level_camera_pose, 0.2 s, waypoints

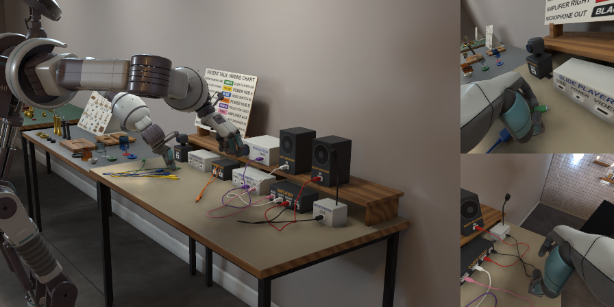R 10 534 1967, 21 97 15, 58 0 -82, 20, tips 24 30 133, 25 86 135, 9 54 93. L -263 772 2596, 36 93 7, 19 0 -98, 2, tips 25 -41 133, 27 -72 136, 9 -54 83. Base. Camera 1571, 0 26 97, 100 0 0
R502633742521597515558500418020t500500500i500500500m500500500 L434693899536593507519500402002t500500500i500500500m500500500 B500500500

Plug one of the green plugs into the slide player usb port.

R502634742521597515558500418020m500500499 L434694899536593507519500402000t502474485i505525484m500500497
